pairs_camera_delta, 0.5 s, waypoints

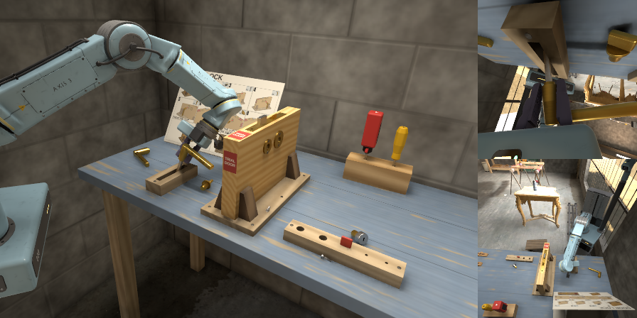R -153 -2 948, -58 81 4, 76 56 -33, 23. Base. Camera 486, 5 -91 -42

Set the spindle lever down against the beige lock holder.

position x=+1 y=+3 z=+0 rotation rx=+0.0 ry=+0.2 rz=-0.3 grip=-23 | base forward=+0 left=+0 turn_left=+0.0
